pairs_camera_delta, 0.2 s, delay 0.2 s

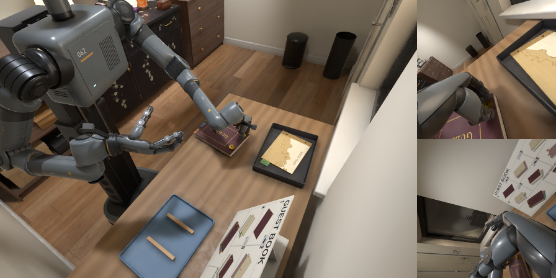R -126 -46 662, 65 -69 32, 76 64 -13, 96, tips 17 -13 122, 29 106 123, 6 107 125, -18 107 121. L 160 -21 1052, 4 71 70, -47 64 -62, 18, tips 17 -30 124, 25 -64 125, 6 -65 125, -13 -40 66. Camera 812, -5 -68 -73

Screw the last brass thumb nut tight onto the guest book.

R: position x=+0 y=+1 z=-1 | L: position x=-1 y=+2 z=+0 rotation rx=+0.0 ry=-0.3 rz=-0.4 grip=-18 thumb thumb_x=+6 thumb_y=-40 thumb_z=-21 index index_x=-2 index_y=+21 index_z=-9 middle middle_x=+0 middle_y=+22 middle_z=-11 ring ring_x=+0 ring_y=+0 ring_z=-5
